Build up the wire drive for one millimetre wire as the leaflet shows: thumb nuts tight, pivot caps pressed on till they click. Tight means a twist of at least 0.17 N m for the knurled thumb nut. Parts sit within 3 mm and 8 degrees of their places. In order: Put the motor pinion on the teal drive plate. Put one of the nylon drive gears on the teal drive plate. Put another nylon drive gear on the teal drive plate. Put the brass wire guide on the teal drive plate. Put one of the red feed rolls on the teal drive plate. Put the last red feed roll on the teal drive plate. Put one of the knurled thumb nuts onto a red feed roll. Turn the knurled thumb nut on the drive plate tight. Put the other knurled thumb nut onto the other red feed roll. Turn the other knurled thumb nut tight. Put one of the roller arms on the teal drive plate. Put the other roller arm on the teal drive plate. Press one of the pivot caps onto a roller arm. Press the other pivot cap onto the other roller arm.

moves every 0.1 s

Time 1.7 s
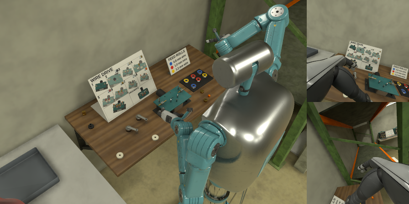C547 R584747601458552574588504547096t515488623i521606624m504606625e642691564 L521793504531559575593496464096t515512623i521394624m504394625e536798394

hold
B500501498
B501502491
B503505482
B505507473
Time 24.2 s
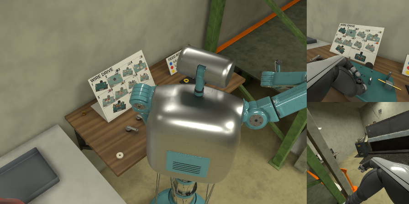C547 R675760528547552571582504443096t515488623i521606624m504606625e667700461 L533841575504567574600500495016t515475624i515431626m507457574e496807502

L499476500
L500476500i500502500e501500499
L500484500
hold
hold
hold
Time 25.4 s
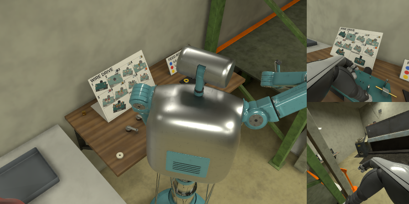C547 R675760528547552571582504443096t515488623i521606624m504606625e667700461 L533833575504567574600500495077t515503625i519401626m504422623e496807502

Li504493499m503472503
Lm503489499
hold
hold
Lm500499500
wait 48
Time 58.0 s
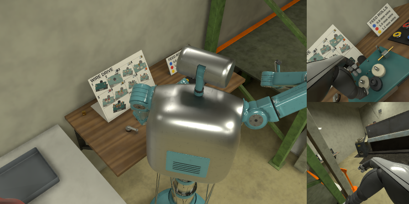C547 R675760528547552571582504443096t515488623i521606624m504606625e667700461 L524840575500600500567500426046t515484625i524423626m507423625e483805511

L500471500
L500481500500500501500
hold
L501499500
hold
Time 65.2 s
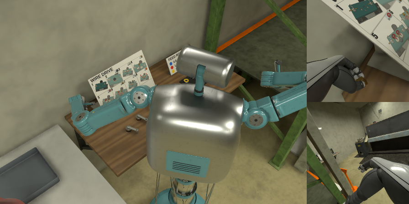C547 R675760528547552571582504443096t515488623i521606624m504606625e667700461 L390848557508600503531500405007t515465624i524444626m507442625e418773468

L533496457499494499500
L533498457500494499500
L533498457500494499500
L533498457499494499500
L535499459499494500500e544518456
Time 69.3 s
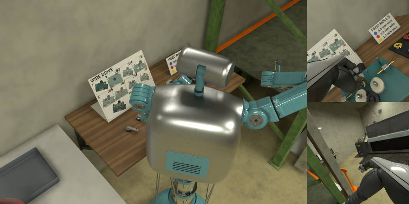C547 R675760528547552571582504443096t515488623i521606624m504606625e667700461 L526836583504600508568503427007t515466624i524444626m506442626e494806507

L500504500
L500505500
L500505500
L500505500
L500505500
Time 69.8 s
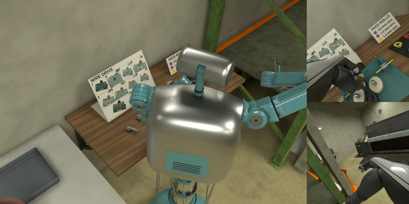C547 R675760528547552571582504443096t515488623i521606624m504606625e667700461 L526839583504600508568503427007t515466624i524444626m506442626e494806506

L499506500
L500505500
L500503500
L500500500
hold
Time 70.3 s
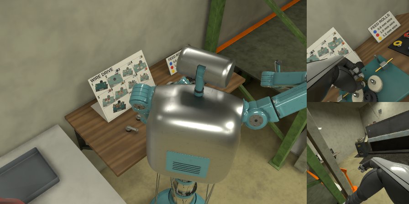C547 R675760528547552571582504443096t515488623i521606624m504606625e667700461 L526840583504600508568503427007t515466624i524444626m506442626e494806506

hold
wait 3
Lt501492497i499505498
Lt500497499i500502499m500501499
Lt500501500i500499500m500499500
Lt500501500
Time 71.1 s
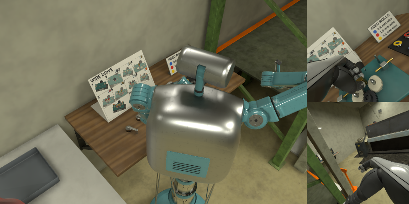C547 R675760528547552571582504443096t515488623i521606624m504606625e667700461 L526841583504600508568503427009t515467624i524443626m506442625e494806506

Lt500502500i500498500m500498500
Lt500502500i500497500m500497500
Lt500505500i500494500m500495500
Li500492500m500495500
Lt500503500i500494500
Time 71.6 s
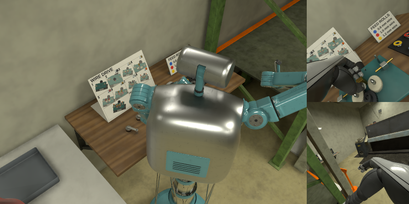C547 R675760528547552571582504443096t515488623i521606624m504606625e667700461 L526841583504600508568503427017t515470625i524439626m506437626e494806506

Li500497500
hold
hold
L500487500
L500474500
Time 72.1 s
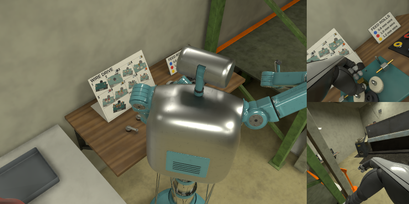C547 R675760528547552571582504443096t515488623i521606624m504606625e667700461 L526837583504600509568503427022t515472625i524434626m506435626e494806506

L500466500t500499500
L500468500
L500479500
hold
L500499500
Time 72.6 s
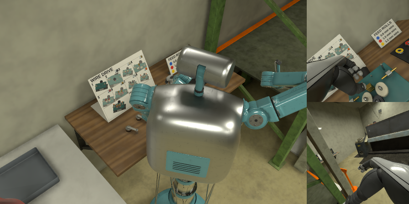C547 R675760528547552571582504443096t515488623i521606624m504606625e667700461 L526826583504600508568503427022t515471625i524434626m506435626e495805509

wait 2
R500501500
R499504499500500502500
R498509497499501505500
R496516495498502509500
R494523493497504513500e503506499
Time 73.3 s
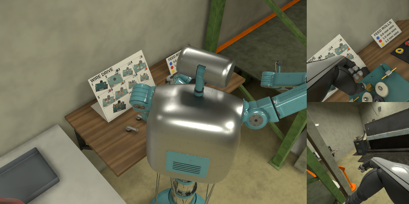C547 R674764527544556570581509442096t515488623i521606624m504606625e668702460 L526826583504600508568503427022t515471625i524434626m506435626e495805509

R491529491496505517500e504507497
R486535488496506521500e506511495
R480539486496507525500e508515493
R474541484496508528500e508516492
R466541484497510532500e508519491
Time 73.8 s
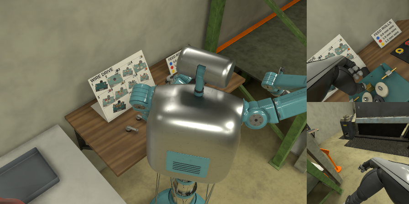C547 R665783520526575561565533432096t515488623i521606624m504606625e671708458 L526826583504600508568503427022t515471625i524434626m506435626e495805509

R458539484497512535500e508520490
R451535485497514538500e508522489
R444529487498517541500e507524488
R438520491498520543500e507527488
R435509496499523544500e506529486
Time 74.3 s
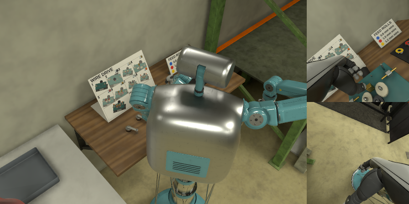C547 R637800512486582555510556418096t515488623i521606624m504606625e675719453 L526826583504600508568503427022t515471625i524434626m506435626e495805509

R436498503499526546500e505530483
R440487511499528547500e503532484
R449477518498531547500e501534482
R460470525496534547500e500534481
R474465531495537546500e498534481
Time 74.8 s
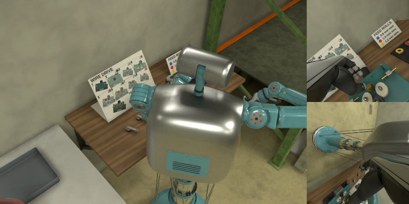C547 R607792518459561568429526434096t515488623i521606624m504606625e676734445 L526826583504600508568503427022t515471625i524434626m506435626e495805509

R489464536493539545500
R505467537491540544500e494533479
R520474536488540544500e492533479
R532483533485539543500e490533479
R541493528483538541500e488532479
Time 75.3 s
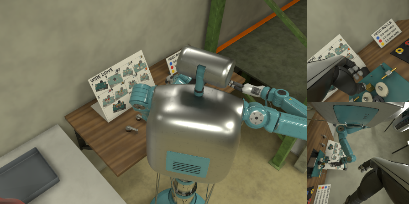C547 R611776537472549582413451500096t515488623i521606624m504606625e673750435 L526826583504600508568503427022t515471625i524434626m506435626e495805509

R545505521481537539500e486531479
R547516514479535538500e485529480
R544525506478532537500e484526481
R539533498477528536500
R531538492477525535500
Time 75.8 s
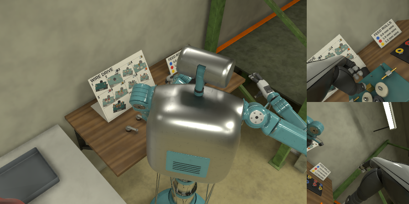C547 R632784544481565574471425559096t515488623i521606624m504606625e666763425 L526826583504600508568503427022t515471625i524434626m506435626e495804509

R524539488478522533500
R515539484479518531500e483518486
R508536482480515529500e484516487
R502533481481513528500e485514488
R498529482483510525500e486512490
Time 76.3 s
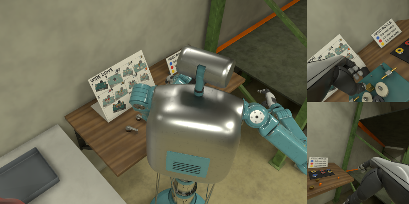C547 R641806535460575552537461585096t515488623i521606624m504606625e658772418 L526826583504600508568503427022t515471625i524434626m506435626e495805509

R495524483486508522500e487511491
R493519485488506519500e489509492
R492515487490505516500e491506494
R493511490492503513500e493504495
R494508492495502509500
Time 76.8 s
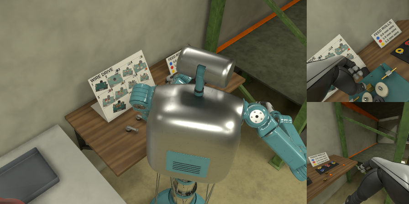C547 R637815527442570542553492585096t515488623i521606624m504606625e653776414 L526826583504600508568503427022t515471625i524434626m506435626e495804509

R497505495497501506500
hold
R500501500
hold
hold
hold
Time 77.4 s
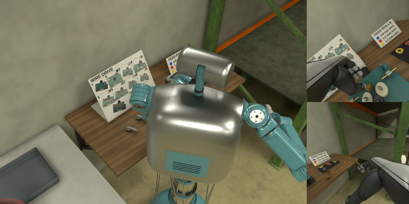C547 R636817525437567540554500584096t515488623i521606624m504606625e653776413 L526826583504600508568503427022t515471625i524434626m506435626e495804509

B501499503
B502495510
R500500500 B505490520
B507485530
B510481539
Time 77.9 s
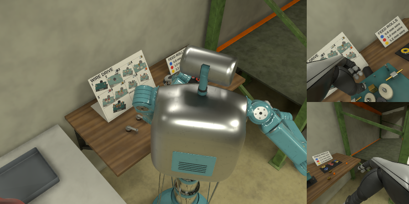C547 R636817531435567537549500587096t515488623i521606624m504606625e659776421 L523826583504600509572503431022t515471625i524434626m506435626e497804507

B512477548
B515474556
B517471563
B518468568
B519466573
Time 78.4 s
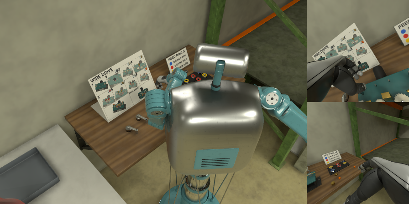C547 R632817559428567520526500596096t515488623i521606624m504606625e680776453 L510826582502600509587503451022t515471625i524434626m506435626e503805502

B520465576
B521464579
B522463580
B522463580
B521464578
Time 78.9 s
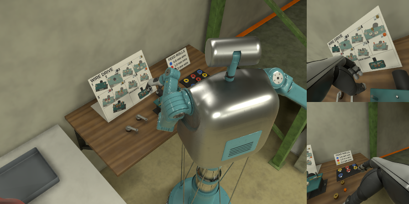C547 R619817591426567497496500600096t515488623i521606624m504606625e696776504 L496826576499600509598503479022t515471625i524434626m506435626e512805498

B520465574
B518467570
B517470565
B515472559
B513476552
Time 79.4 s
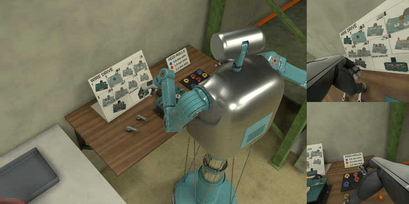C547 R602817613429567479471500596096t515488623i521606624m504606625e698776549 L486826568496600509600503504022t515471625i524434626m506435626e522805496

B511480544
B509484535
B506488525
B503492515
hold
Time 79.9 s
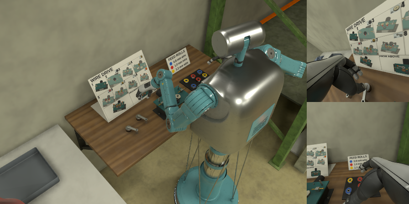C547 R593817621431567472462500592096t515488623i521606624m504606625e694776570 L483826564495600508599503514022t515471625i524434626m506435626e526805496

hold
hold
hold
hold
hold
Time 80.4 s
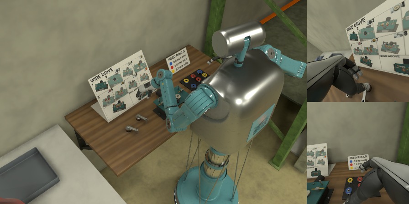C547 R593817621431567472462500593096t515488623i521606624m504606625e695776570 L483826564495600508599503514022t515471625i524434626m506435626e526804496

hold
hold
hold
Ri501500500
Ri502500500m501500500
Rm502500500
Ri502500500
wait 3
R499501501500498499500i500498501 L500500498
R493507506502490496500t500505501i500491501m500494500 L498500488504503500500
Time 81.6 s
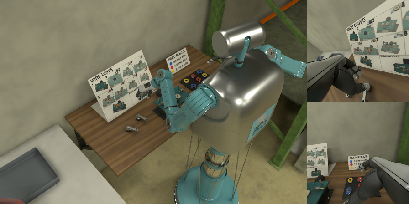C547 R593817621432567471461500592096t515488623i524605624m506606625e695776571 L483826564495600508599503514022t515471625i524434626m506435626e526805496

R488514513504482492500t500511501i500486501m500488500 L496501476508507500500
R485518517507475488500t500512501i500488500m500488500e481477561 L494502462515512500500e495514434
R486518518510472487500t500513500i500490499m500488500e473492549 L493503454520516499500e494510411
R487515516512471488500t500512500i500489500m500488500e469509533 L493502450523519497500
R487514514513470489500t500512500i500489500m500488500 L493501450524521495500
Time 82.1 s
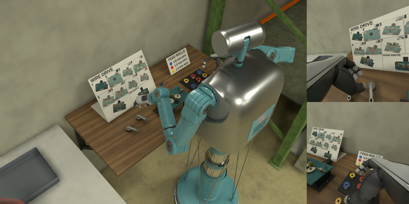C547 R587826628462582458426500567069t515505624i524587625m506590625e684770595 L481827545502593536600502492022t515471625i524434626m506435626e525809460

R486514513514469490500t500506500i500494500m500490500 L493501451524521494500
R486514512514469492500t500504500i500497500m500495500 L492502452524521492500
R487514511515470494500t500504500i500499500m500497500 L491502453522519491500
R488515511516470495500t500507500i500496500m500497500 L490501455518515492500
R488516511517470497500t500501500i500499500m500499500 L491500463512509494500
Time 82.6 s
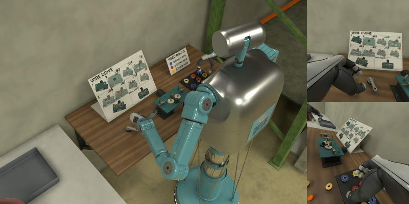C547 R582833633492594468403499523053t515513624i524580625m506580625e665779604 L479827524528574562591500459022t515471625i524434626m506435626e517783416

R488518512517470499500t500504500i500498500m500497500 L493499474506504497500
R489521511517470501500t500499500i500502500m501501500 L496500487503501498500
R490523511516471502500 L499500496501500499500
R492524508512478502500
R494522506508486502500
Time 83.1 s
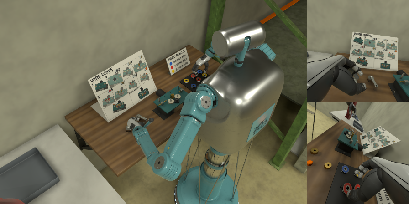C547 R576845640501600496405500468050t515515624i524579625m507579625e649784607 L477827515534567566589500454022t515471625i524434626m506435626e510769410

R497514503
R499505502502498500500
hold
hold
hold
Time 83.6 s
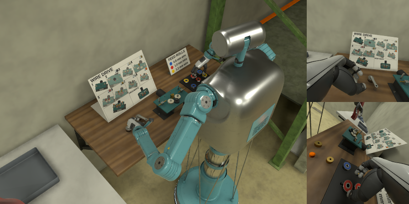C547 R575849641500600500407500462050t515515624i524580625m507580625e647785607 L477827515534567566589500454022t515471625i524434626m506435626e510769410

R500507500500501500500
R499515500
R499520500
R499521500
R499518500
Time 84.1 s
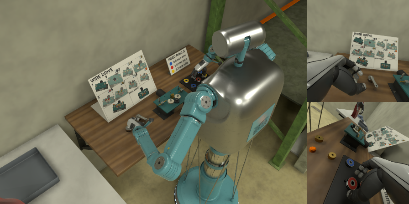C547 R575857641500600500407500463050t515515624i524580625m507580625e643787605 L477827515534567566589500454022t515471625i524434626m506435626e510769410

R499513499
R500507500
hold
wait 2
Rt500505500i500495500m500495500
hold
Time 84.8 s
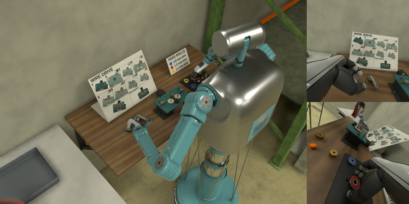C547 R575860641500600500407500463049t515515624i524579625m507579625e641788605 L477827515534567566589500454022t515471625i524434626m506435626e510769410

Rt500505500i500495500m500495500
Rt500504500i500495500m500495500
Rt500504500i500495500m500495500
Rt500504500i500495500m500495500
Rt500504500i500495500m500495500
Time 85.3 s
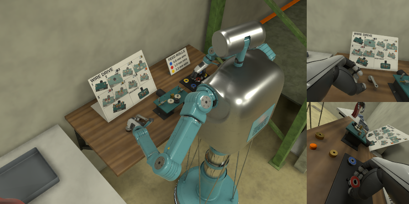C547 R575860641500600500407500463035t515521624i524571625m507571625e641788605 L477827515534567566589500454022t515471625i524434626m506435626e510769410

Rt500504500i500495500m500495500
Rt500502500i500499500m500499500
Rt500506499i500499500m499498499
Rt501510498i499497499m499496498
Rt501512497i499496499
Rt501512497i499493498m500494498
hold
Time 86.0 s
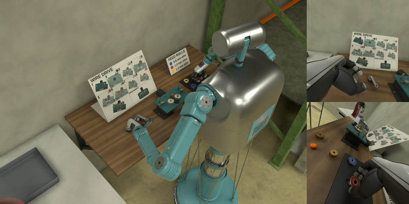C547 R575860641500600500407500463030t516524624i524569626m506569625e641788605 L477827515534567566589500454022t515471625i524434626m506435626e510769410

Rt500511498
hold
hold
R499488499500501500500
R497475497500503500500
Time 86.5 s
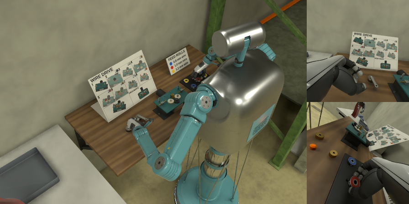C547 R575859641500600500407500464030t515524624i524568625m506568625e642788605 L477827515534567566589500454022t515471625i524434626m506435626e510769410

R490467487500508500500
R481466476500513500500
R475469469500516501500
R474473467499518501500
R474478467499519500500
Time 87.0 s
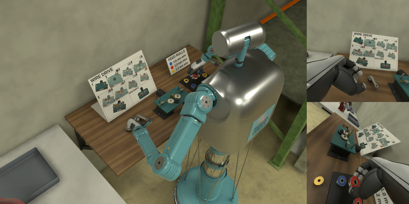C547 R566842629500600500401500486030t515524624i524568625m506568625e652787603 L477827515534567566589500454022t515471625i524434626m506435626e510769410

R475480468499519500500
R475482469499519501500
R475484469499519501500
R475487469500519500500
R475489470500519500500
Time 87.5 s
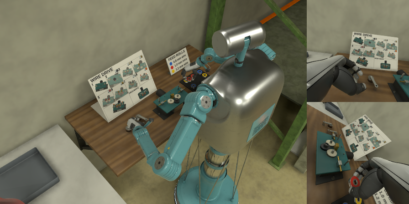C547 R553834612500600500402500520030t515524624i524568625m506568625e647794597 L477827515534567566589500454022t515471625i524434626m506435626e510769410

R475492469500519500500
R475494468500519500500
R474496467500519500500
R472498467500519500500
R471499464500518500500
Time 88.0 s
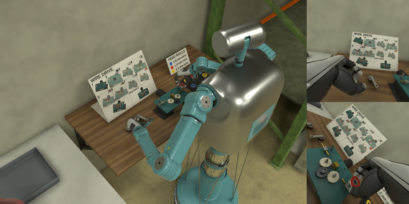C547 R541831597500600499413500549030t515524624i524568625m506568625e631804584 L477827515534567566589500454022t515471625i524434626m506435626e510770410

R470499462500518500500e459506478
R470501462500517500500e460502480
R471503465501515500500e462501476
R477507472500510500500
R484509480500505500500
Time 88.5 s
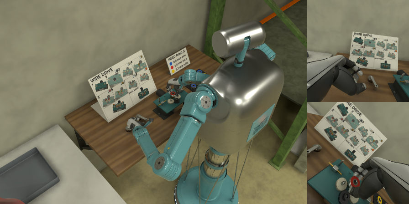C547 R526832578500600500431500572030t515524624i524568625m506568625e612806571 L477827515534567566589500454022t515471625i524434626m506435626e510770410

R492507490
hold
hold
hold
R500501500
hold
